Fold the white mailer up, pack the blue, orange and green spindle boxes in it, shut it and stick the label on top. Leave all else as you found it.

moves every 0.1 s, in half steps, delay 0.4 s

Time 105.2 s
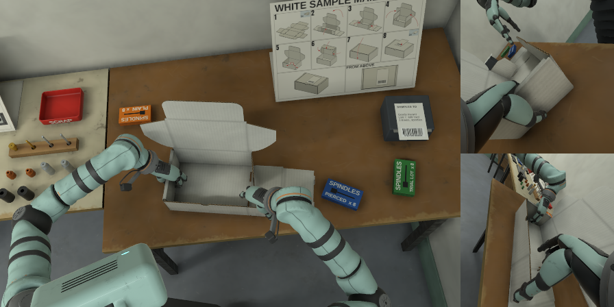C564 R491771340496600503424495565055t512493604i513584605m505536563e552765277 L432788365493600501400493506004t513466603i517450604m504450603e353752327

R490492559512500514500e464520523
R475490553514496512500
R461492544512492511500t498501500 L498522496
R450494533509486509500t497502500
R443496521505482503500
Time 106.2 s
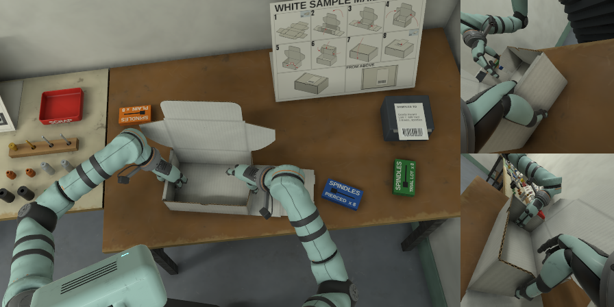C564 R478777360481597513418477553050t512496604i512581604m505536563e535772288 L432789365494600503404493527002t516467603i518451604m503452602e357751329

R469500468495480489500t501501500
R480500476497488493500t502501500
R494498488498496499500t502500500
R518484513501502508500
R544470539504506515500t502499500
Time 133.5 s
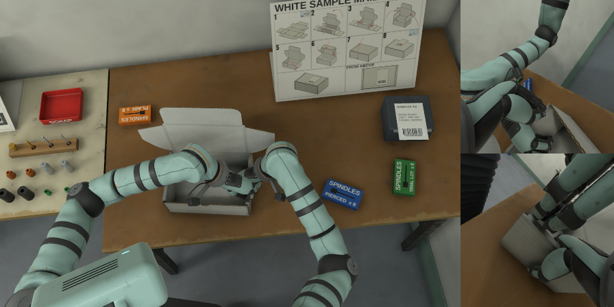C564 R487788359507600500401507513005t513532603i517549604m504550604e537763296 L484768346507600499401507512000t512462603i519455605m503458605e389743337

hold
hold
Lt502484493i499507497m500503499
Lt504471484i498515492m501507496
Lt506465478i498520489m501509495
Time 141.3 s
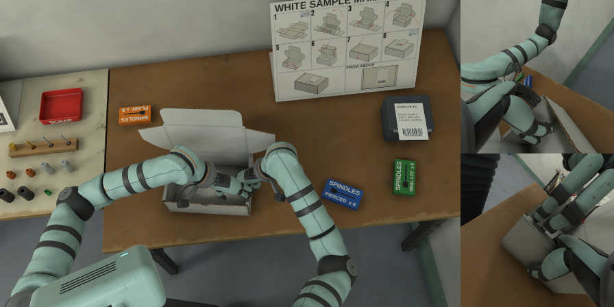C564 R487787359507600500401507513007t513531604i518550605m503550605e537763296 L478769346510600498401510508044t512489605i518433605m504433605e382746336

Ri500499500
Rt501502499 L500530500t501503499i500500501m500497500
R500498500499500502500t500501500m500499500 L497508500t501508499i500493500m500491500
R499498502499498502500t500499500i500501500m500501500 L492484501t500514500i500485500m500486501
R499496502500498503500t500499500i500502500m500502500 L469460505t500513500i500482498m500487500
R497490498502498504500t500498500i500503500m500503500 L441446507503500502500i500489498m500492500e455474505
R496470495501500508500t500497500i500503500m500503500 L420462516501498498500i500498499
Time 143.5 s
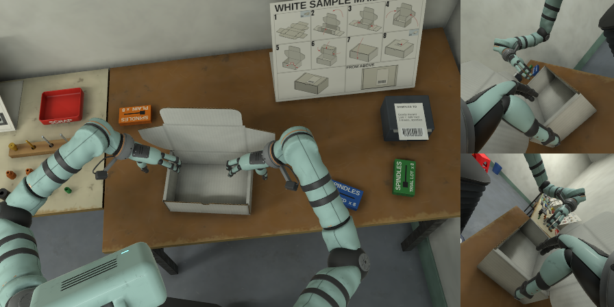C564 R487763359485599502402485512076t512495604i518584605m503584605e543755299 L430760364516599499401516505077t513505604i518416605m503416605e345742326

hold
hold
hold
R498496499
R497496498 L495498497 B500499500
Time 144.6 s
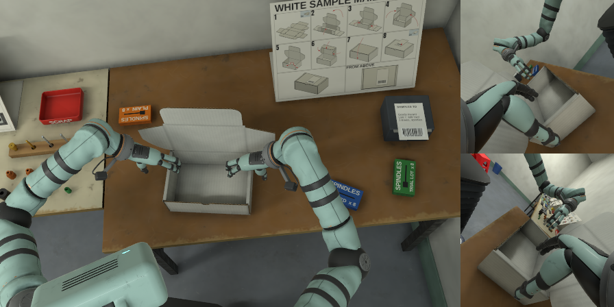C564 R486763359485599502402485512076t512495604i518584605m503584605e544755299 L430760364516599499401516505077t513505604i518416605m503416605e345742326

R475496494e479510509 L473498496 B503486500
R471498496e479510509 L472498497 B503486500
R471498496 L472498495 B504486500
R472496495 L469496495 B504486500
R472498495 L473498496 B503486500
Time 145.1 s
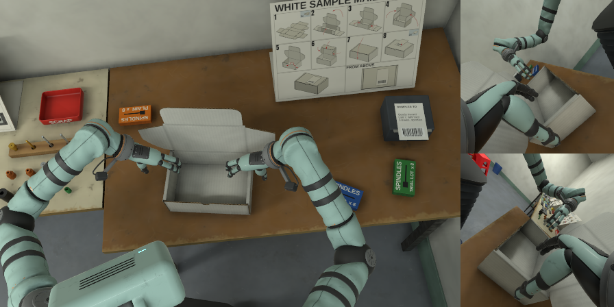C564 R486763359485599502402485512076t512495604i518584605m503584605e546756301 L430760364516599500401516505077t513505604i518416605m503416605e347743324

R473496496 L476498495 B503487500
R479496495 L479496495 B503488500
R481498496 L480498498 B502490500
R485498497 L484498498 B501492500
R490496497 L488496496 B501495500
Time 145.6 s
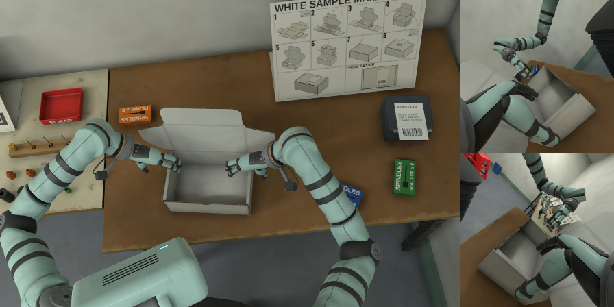C564 R486763359485599502402485512076t512495604i518584605m503584605e550757304 L430760364516599500401516505077t513505604i518416605m503416605e349742320

R492496497 B501497500
L497498498
hold
hold
R525498496498516499500t500498500i500502500m501502500 L459498513501496506500t500501500i500499500m500499500
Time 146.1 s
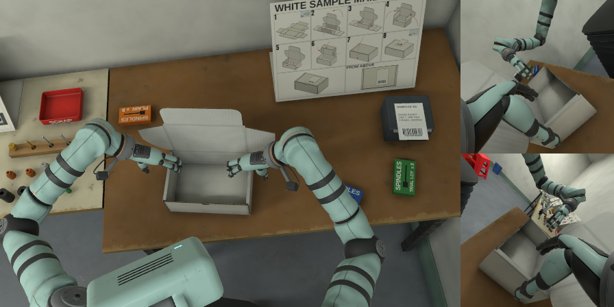C564 R487763359485599502402485512076t512495604i518584605m503584605e553757306 L431760364516599499401516505077t513505604i518416605m503416605e351741318

R552502493498532496500t500495499i500505499m501506500 L417502527499490512500t500505499i500495499m500494500
R559502490498536496500 L405502530501488513500t500505499
R557502492496536495500 L404502532500488514500
R558502495496536495500e533504467 L402502534500488514500
R560502496497536498500i500501500 L408502535501488513500
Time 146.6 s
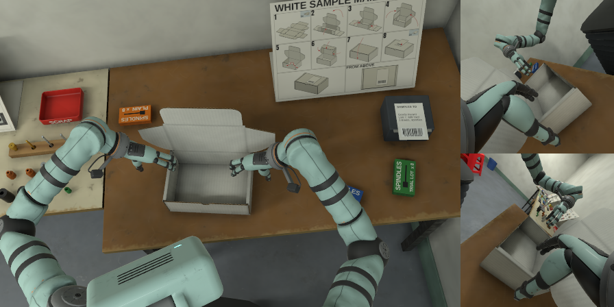C564 R490763359486599502403486521079t512493604i518586605m503585605e555758304 L424761366513599500401513502078t513506604i518415605m503415605e350740317

R558504495497536498500 L440504536500480510500
R559504493496536495500 L473504537500470507500
R559502493496536495500 L493502537500466503500
R559502493496536495500e525496471 L502502538502464501500
R558502495496538495500e523496472 L505504538502462501500
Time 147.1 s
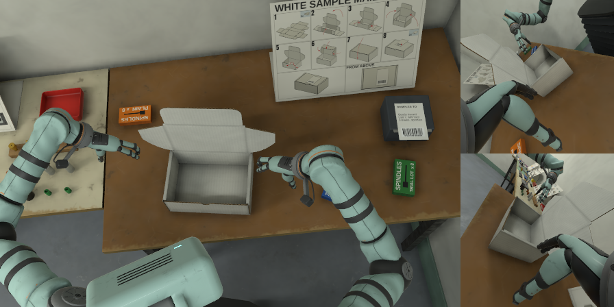C564 R507764357491599504416490553081t512490603i518589604m504589605e566759294 L398762376502600500401502490081t513510603i518411604m503410605e343733312

R558502495496538495500e523494472 L505504538502464501500
R558502495496536495500 L504502540503464500500
R556502493496536495500 L507504539503462500500
R553504494498536496500 L507504539502462501500
R548506495498536496500 L505502538502464501500
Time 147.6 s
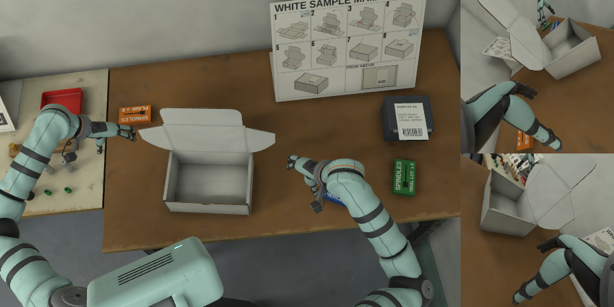C564 R523766356496600502440496580081t512490603i518588605m504589605e575757285 L396764387500600499409500458081t513510603i518411604m503410605e345733314

R536512494498536499500 L505504538501464498500
R526516494500536500500e499512487 L505506538501462498500
R522518496501536498500e494514491 L505510538502462501500
R522518496501538498500e496510492 L505514538502464501500
R522516496500538500500e496508495 L505516538503464500500
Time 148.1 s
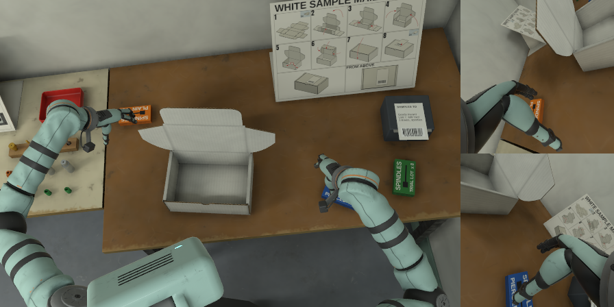C564 R537768355500600500471500596081t512490603i518588605m504589605e581754277 L397766398500600500429499429081t513510603i518411604m503410605e348733318

R522516496500536500500 L506518536503462500500
R522518496500536500500 L504518535502462501500
R523518495500536500500 L504518535502464501500
R523516495500536497500 L506518536502464501500
R521516495500534497500 L504518535502462501500
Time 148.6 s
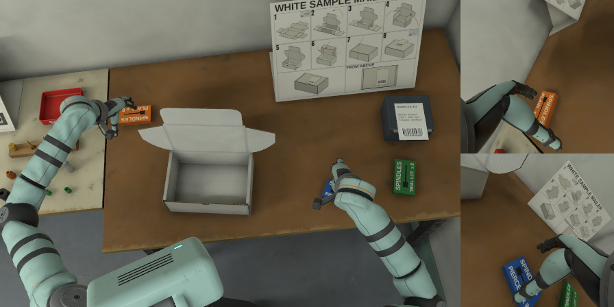C564 R544773355499600500507500600081t512490603i518588605m504589605e581757273 L398771409500600499458500409081t513510603i518411604m503410605e354734323

R511508498500522500500 L504516535502462501500
L506516533502466501500
R500498497 L505508521503480500500
hold
L501496496502498501500
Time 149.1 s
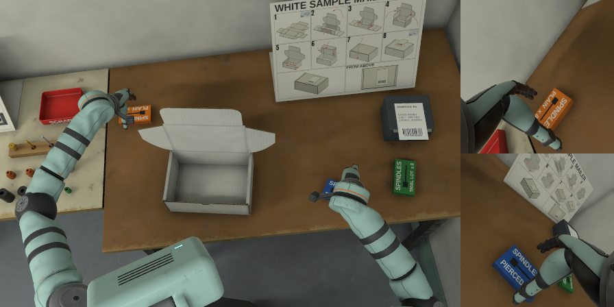C564 R550779354500600500539500592081t512490603i518588605m504589605e580759273 L398777420500600499493499400081t513510603i518411604m503410605e363736329

hold
hold
L501498498
hold
R501496498
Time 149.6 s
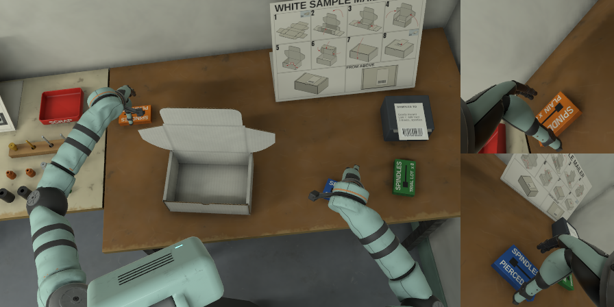C564 R550779354500600500540500592081t512490603i518588605m504589605e580759273 L399779424500600500506500400081t513510603i518411604m503410605e369737332

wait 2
R498518499500502500500t500502501i500497501m500498500 L498520499500498500500t500498501i500506501m500503500
R498540499500504500500t500504501i500495501m500495500 L497540500500496500500t500496501i500509501m500505500
R498544499500504500500t500505501 L498542499t500495501i500508501m500505500
R500534497t500505501i500498500m500495500 L500532497t500495501i500506500m500505500
R500516497i500501499m500495500 L500516497i500505500m500505500
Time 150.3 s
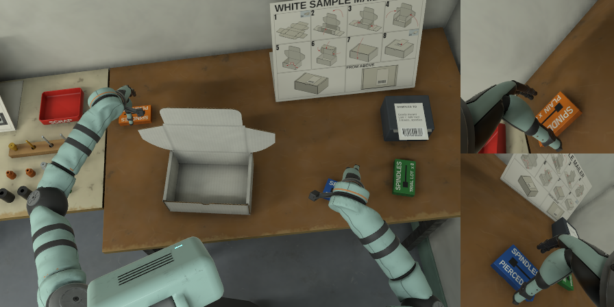C564 R550779354500600500540500592081t512490603i518588605m504589605e580759273 L399779424500600500506500400081t513510603i518411604m503410605e369737332

R500502497t501503500i500503498m500495500 Lt500497500i500505500m500505500
Ri500503498m500495500 Lt500497500i500506500m500505500
Rt500501499i500503498m500495500 Li500505500m500505500
Rt500502499i500508498m500495500 Lt500498499i500505500m500505500
Rt500504500m500495500 Lt500497500i500505500m500505500
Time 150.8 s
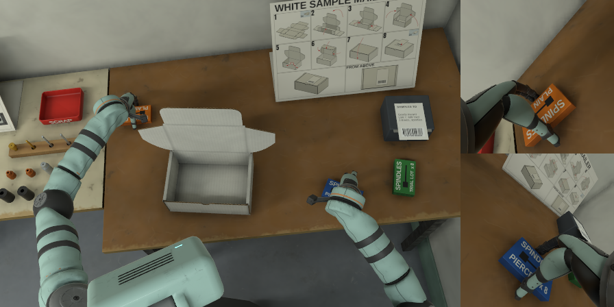C564 R550789354500600500542500591073t512496605i518579607m504582605e578763270 L399788424500600500507500400072t513505605i518423605m504418605e371741332

Rt500505500m500495500 Lt500496500i500505500m500505500
Rt500505500m500495500 Lt500495500i500505500m500505500
Rt500504500m500495500 Li500505500m500505500
R500494497t500505500m499495500 L500494497t500501500i500499500m500505500
R500476497t500501500m499500500 L500474497i500499500m500505500
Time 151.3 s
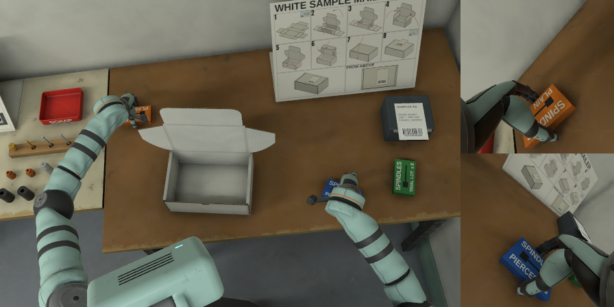C564 R550789354500600500542500591067t513500605i518585606m504575605e578763270 L399788424500600500507500400059t513500605i518431605m504425605e371741332

R501452498t500508500i500495501m500498499 L500452497m500505500
R501432498t500516499i500489503m500495499 L500432497t500499500i500501500m499500500
R498426499t500522498i500486503m501491499 L500426497t500490500i500506499m500501499
R500452497t500519498m501490498 L500450497t501481500i500511499m500504499
R500482497t500517497i500492500m501486497 L500480497t501476499i500513498m501508498
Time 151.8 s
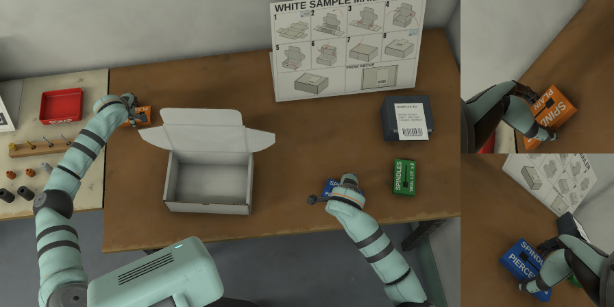C564 R550787354500600500542500591061t513505605i518587605m503570606e578763271 L399786424500600500507500400054t513499605i518432605m504433605e370741332

Rt499518497m500484497 Lt500480499m501510498
Lt500479497i499513497m500513497
R498496499500498500500
R491490499500484500500 L501502496
R481486499500470500500 L500506497i500512498
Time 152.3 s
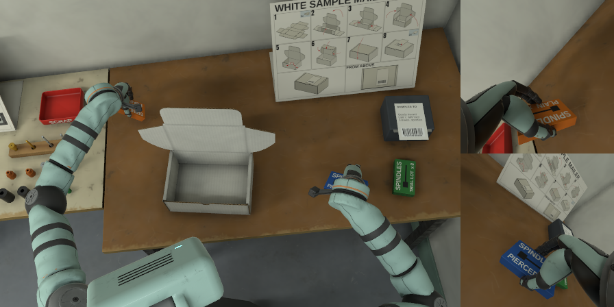C564 R550774354500600500542500591050t514511605i518574608m504572606e580757275 L399774424500600500507500400047t513494605i518437605m503432605e369735333

R478486499500464500500e497506500 L500508497
R477486501500464500500 L500508497
R477486501502464501500 L501506498
R478484499502464501500 L500506497
R478486499500464500500
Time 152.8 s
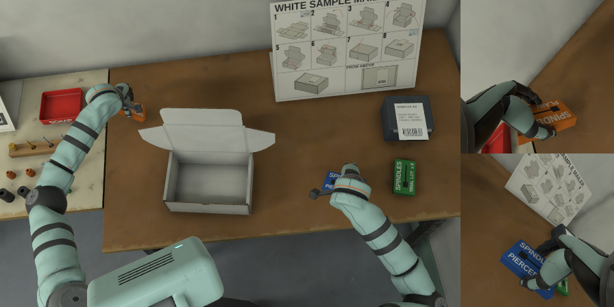C564 R548773354500600500531500595049t514510605i517573607m503571606e581756275 L399775424500600500507500400047t513495605i517438605m503434605e369736333

R477486501500464500500 L500498497
R478484499500464500500
R478484499500464500500
R472486502502464501500e487504518
R464486502502464501500t498519497m501485497e483506524
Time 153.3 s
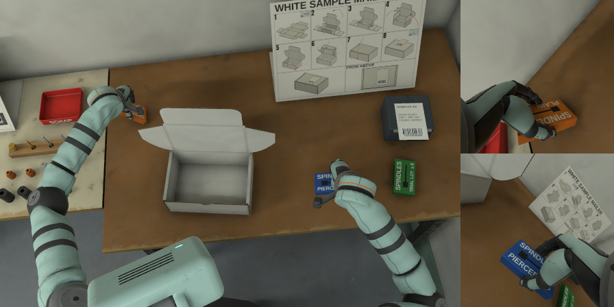C564 R542770355500600500496500600049t514510605i517573607m503571606e581756275 L399777424500600500507500400047t513495604i518438605m503434605e369737333

R456486503499464502500e482502532
R452488505499464502500e482500536
R450488504500464500500e479500537
R450486504500464500500e478498538 Lt499478497
R449486503500464500500e475498539
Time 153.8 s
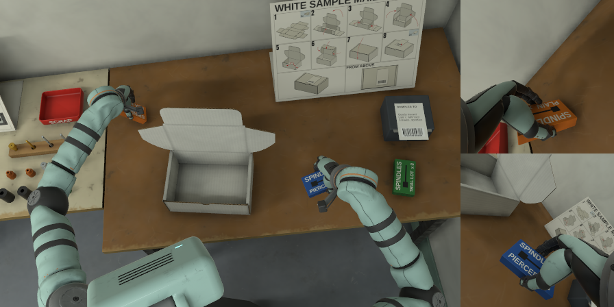C564 R534766356500600501462499593049t513510605i517573607m503571606e579756279 L399777424500600500507500400047t513495604i518438605m503434605e369737333

R450486504500464500500
R450486504502464501500
R450486504502464501500
R449486506500464500500
R445488505500464500500
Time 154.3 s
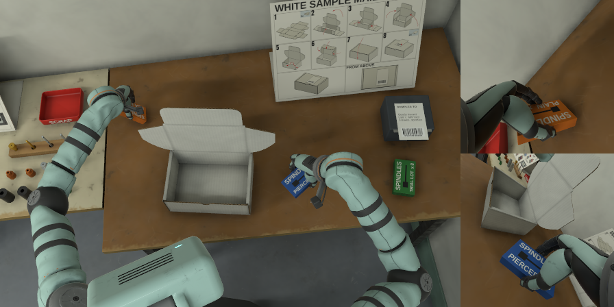C564 R520764357500600500432500574049t513510605i518573607m503571606e573755289 L399777424500600500507500400046t512495604i518438605m503434605e369737333

R426494504500466500500e448502546
R404498503502468501500e431506552
R396498505502468501500e424500551
R396498505500468500500e419496548
R394500503500468500500
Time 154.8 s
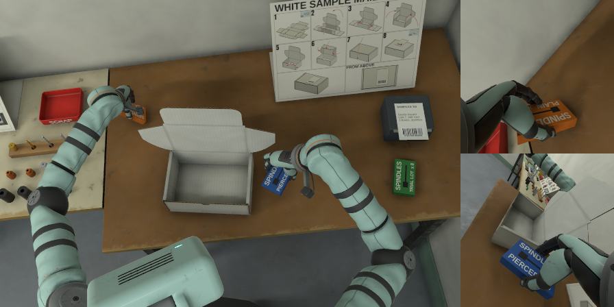C564 R506761359501600500411500546049t513510605i518573607m503571606e565752300 L399777424500600500507500400047t512495604i518438605m503434605e369737333

R397506503502470501500
R401520501502482501500
R412538499
R447558499
R484574498e474550474
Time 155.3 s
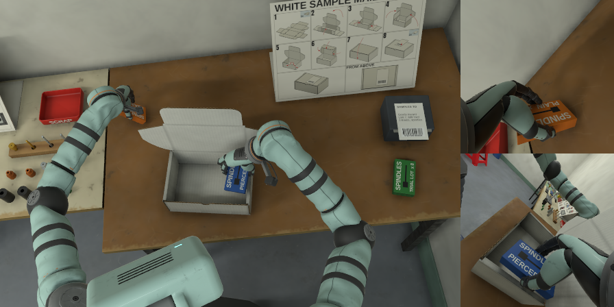C564 R478762361501600500401501516049t513510605i518573607m503571606e545751313 L399778424500600500507500400047t512495604i518438605m503434605e369737333

R502578497
R504568498
R502548497
R502530497 Lt501477498i499511497m501511497
R502514497
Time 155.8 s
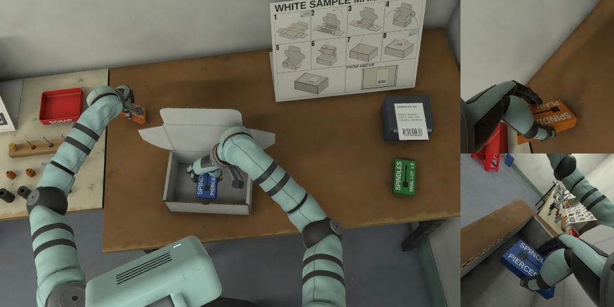C564 R459775362501600500400501507049t513510605i518573607m503571606e530757314 L398778424500600500507500400047t512495604i518438605m503434605e369737333

hold
hold
hold
hold
L502494497
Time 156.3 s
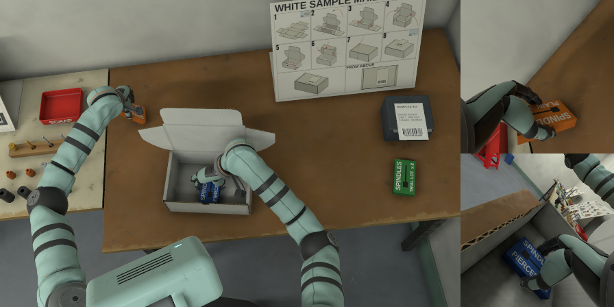C564 R459788361500600500400500508049t513510605i518573607m503571606e528764310 L398778424500600500507500400047t512495604i517438605m503434605e369737332

L505494496
hold
R501498498
hold
hold
Li500489501
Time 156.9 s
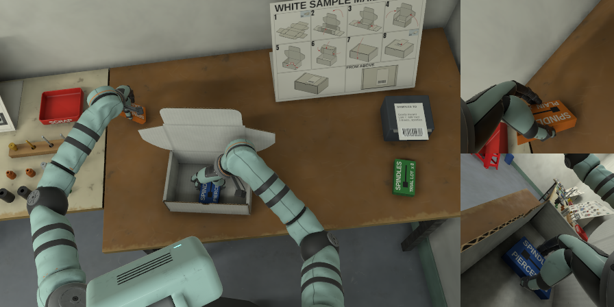C564 R459788361500600500400500508049t513510605i518573607m503571606e529764309 L399777424500600500507500400047t512495604i517438605m503434605e369737333

hold
Ri499496501m501485497 Lt501479498i499489500m501513497
Lt500483498i498490499m501516497
Li499493499
Lt499483498i501498499
Li501502500
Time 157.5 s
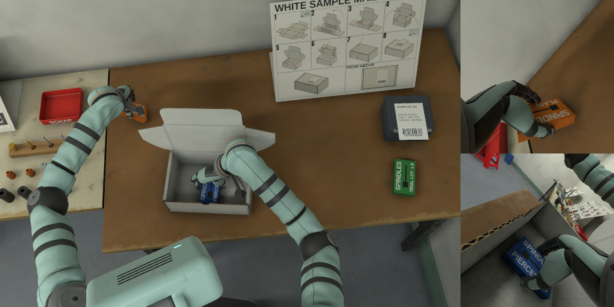C564 R459788362500600500400500508049t513510605i518573607m503571606e528764310 L399777424500600500507500400049t513491605i517429606m503430606e369737333

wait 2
Rt499509499i500498500m501492499 L492500497
R501496498t500499500i500499500m500499500 L485508497
Ri500501500m500501500 L483512496
R501492498t500499500i500502500m500502500 L483510496
R502472497t500499500i500503500m500502500 L486512495
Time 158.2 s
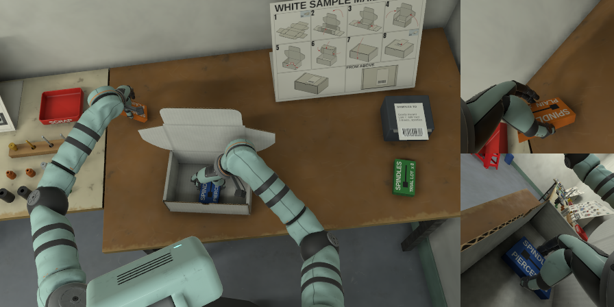C564 R459788362500600500400500508050t513510605i517574608m504571606e528764310 L399777424500600500507500400052t513491605i517424605m504430606e369737333

R502450497t500498500m500503500 L488514496
R501430498t500488500i500506499m500510500 L488514496
R504418498t500483499i500509498m500515500 L489516495
R511416495504500501500t500486498i501510497e509462521 L491516496
R525424496510500500500i501507498e518470513 L495516497
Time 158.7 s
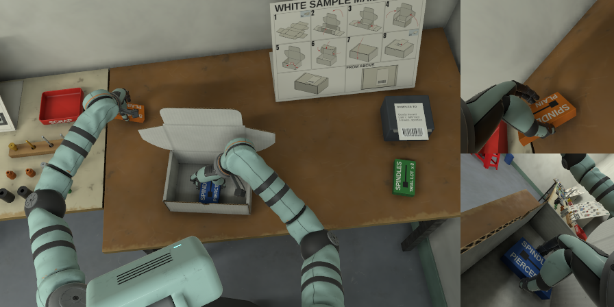C564 R459784362500600500400500508056t513507605i517576608m504574606e529761311 L394782424500600500507500400051t513491605i517424605m504430606e367739331

R548448495520500500500i500505498e538490498 L498508496
R572472492528500498500e558512480
R592486492518500498500e567514472
R602494491e568506470
R605496491e568500467
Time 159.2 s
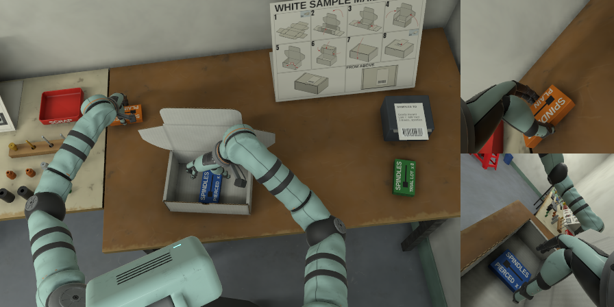C564 R462765361500600504400500508081t513491603i518584606m504589606e533753316 L391787423500600500507500400050t514491605i517424605m504431606e367740330

R605496491i501504499e564498465
R605496491e561496462
R605498494e558494463
R606498499e552492466
R605500504e543490467
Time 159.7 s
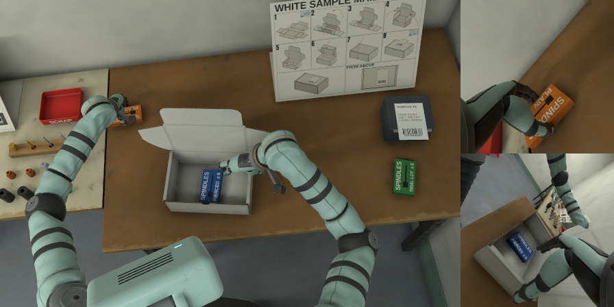C564 R486761360501598518400500508081t513490603i517585605m504589606e551755308 L391787423500600500507500400050t514490605i517424605m504432606e366741330

R604502505e538488471 L501496498
R606502507e533488474
R605502508
R603502507
R603502507501502498500
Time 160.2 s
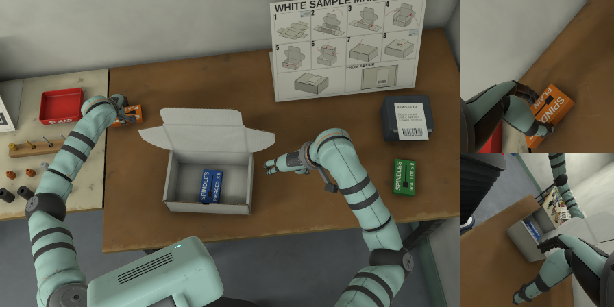C564 R515761360501598518400499508081t513490603i518589604m504589606e567754298 L391787423500600500507500400049t514490605i517424605m504432606e366741330

R601502506
R603506504498504499500e511484495
R601510503498506499500
R600516500501508498500
R599520499501510498500
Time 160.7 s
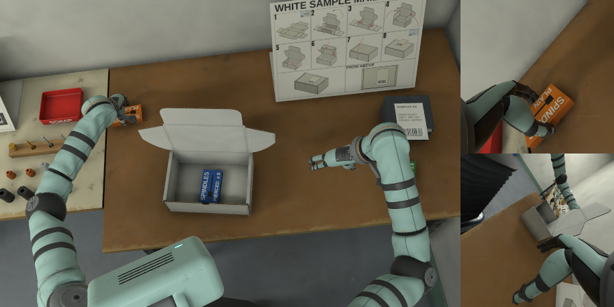C564 R544762363501598518400499508081t513490603i518589604m504589606e576749291 L391787423500600500507500400051t513491605i517424605m504431606e367741330

R594532498500510497500
R590544498500510497500
R584552499500510497500
R576552497500508497500
R544532497
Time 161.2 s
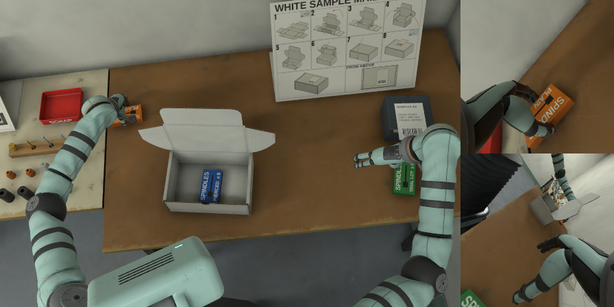C564 R572766364501598517401499514081t513490603i518589604m504589606e579745289 L391787423500600500507500400051t514491605i517424605m504430606e367741330

R512510496
hold
hold
hold
hold
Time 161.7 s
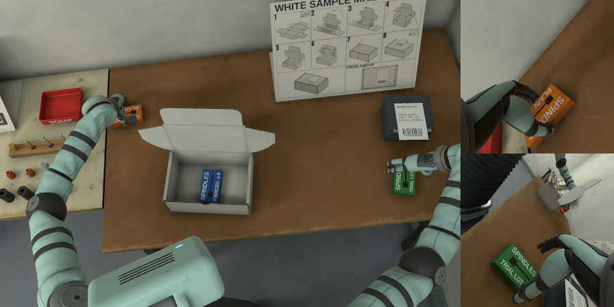C564 R593779364502599517402498521081t513490603i518589604m504590606e578742293 L391787423500600500507500400051t514491605i517424605m504430606e367741330

hold
R497496498 L497498498
hold
hold
hold
hold
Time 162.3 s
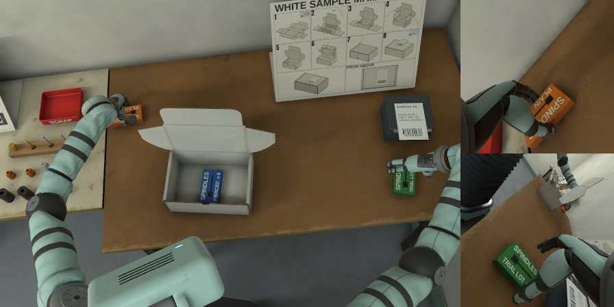C564 R593779364503599517402500521081t513490603i518589604m504590606e578742293 L391787423500600500507500400051t514491605i517424605m504430606e367741330

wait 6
Lt499487499m500512498
Lt500496500m500504500
Lt500501500i500499500m500499500
Lt500501500i500498500
Lt500502500i500497500m500499500
Lt500502500i500497500m500498500
Lt500506500i500495500m500493499
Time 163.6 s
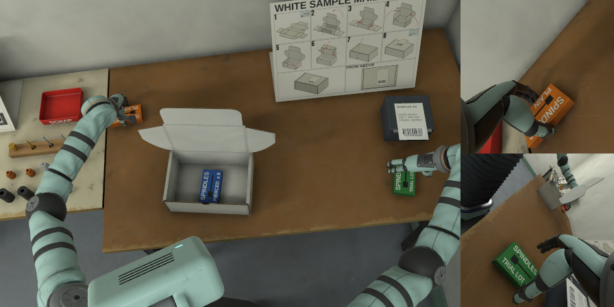C564 R593779364503599517402500521081t513490603i518589604m504590606e578742293 L391787423500600500507500400052t514492605i517424605m503429607e367741330

Lt499507500i500495500m500491499
Li501498500m500494499
Li501502500
hold
hold
L500498497500498500500
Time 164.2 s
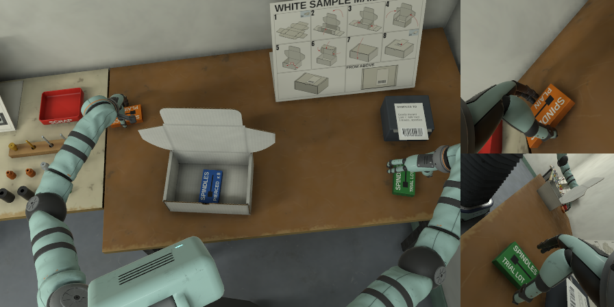C564 R593779364503599517402500521081t513490603i518589604m504590606e578742293 L391787423500600500507500400066t514498605i517418605m503422606e367741330

L501500498500494500500
L501500498500490500500
L501502498500486500500
L503502500500486500500
L501500498
L500498497502498501500
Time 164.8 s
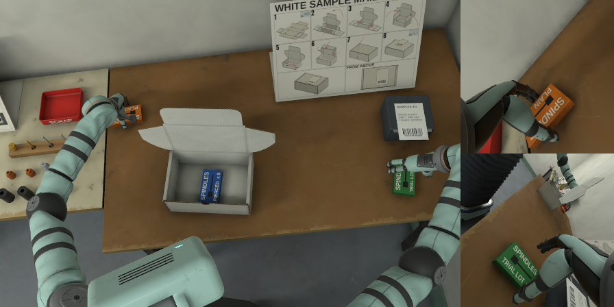C564 R593779364503599517402500521081t513490603i518589604m504590606e578742293 L391788423500600500509500400069t513501605i518420605m503420606e367741330

hold
hold
hold
hold
hold
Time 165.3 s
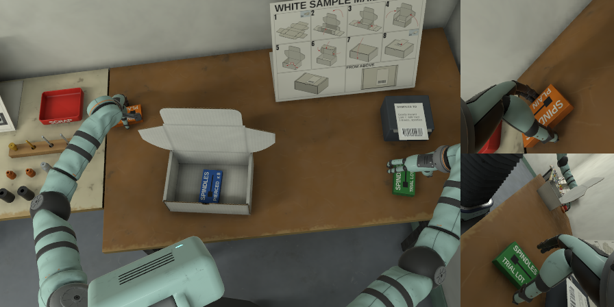C564 R593779364503599517402500521081t513490603i518589604m504590606e578742293 L392789424499600500518500402069t513501605i518420605m503420606e369742331

hold
R497520498t500510501i500495501m500495499 Lt500497500i500505500m500504500
R497542500501498498500
R499542502t500509501i500495501m500496500 Lt500497500i500505500m500505500
R497532500t500507500i500495500m500494500 Lt500497500i500505500m500505500
R498516496500500500500t500507500i500495500 Li500505500m500505500
Rt500506500i500496500m500495500 Lt500497500i500505500m500505500
Rt500507500i500496500m500495500 Li500505500m500505500
